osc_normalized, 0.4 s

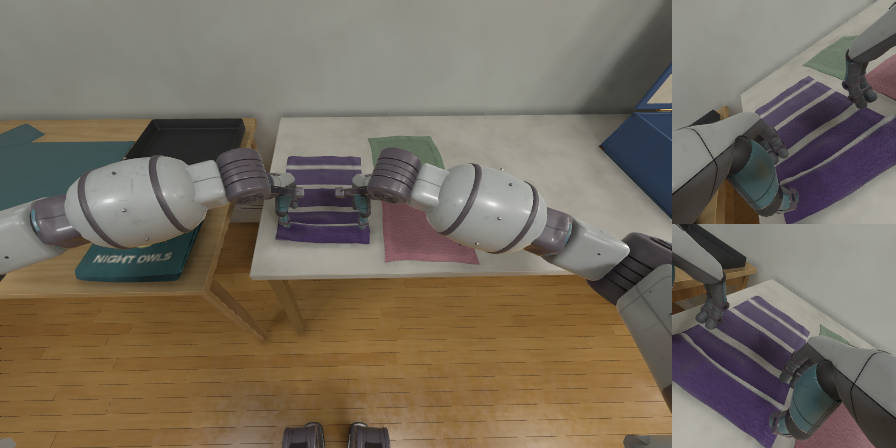R 624 -69 71, -9 4 -99, 99 7 -9, 51, tips 21 22 153, 30 94 154, 5 94 155. L 628 134 72, -8 -4 -100, -100 6 8, 51, tips 21 -22 153, 30 -94 154, 6 -94 155. Base. Head 0 54. Camera 193 0 624, 58 0 -81, 0 -100 0

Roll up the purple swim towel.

[-0.070, 0.031, -0.001, 0.002, -0.100, -0.001, 0.06, -0.004, -0.006, 0.000, 0.000, 0.013, 0.000, 0.000, 0.006, 0.000, -0.068, -0.031, 0.001, -0.001, -0.096, 0.001, 0.05, -0.001, 0.014, 0.000, 0.000, -0.012, 0.000, 0.000, -0.007, 0.000, 0.000, 0.000, 0.000, 0.000, 0.000]
